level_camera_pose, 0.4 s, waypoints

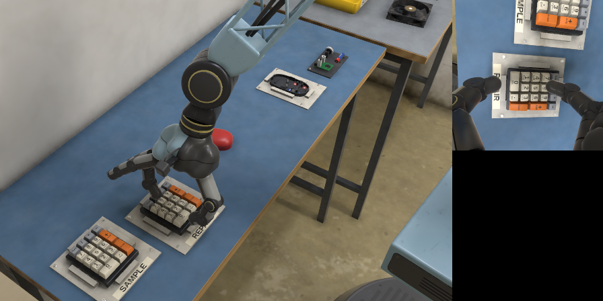R -97 720 566, -28 94 -20, -84 -14 53, 68, tips 0 -53 166, 30 124 157, 0 38 166, -30 125 157. Base. Camera 780, 1 71 70, 100 -1 0
R476680392472594480416486553068t500500500i500500500m500500500r500500500 B500500500

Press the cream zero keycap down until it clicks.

R477675395460588474418479554085t500497509m500517511
